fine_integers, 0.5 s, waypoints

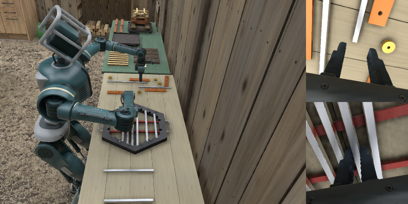R 367 7 30, 0 0 -100, -100 -1 0, 12. L 444 463 82, 1 0 -100, 1 -100 0, 36. Base. Camera 391 -1133 1037, 8 80 -59, 100 -5 7
36651,706,2956,-22274,22131,54,1173,44377,46272,8170,31387,197,92,3567,0,0,0

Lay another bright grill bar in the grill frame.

36643,726,2724,-22292,22153,7,2670,44370,46272,8181,31391,227,98,3567,-6,3,0
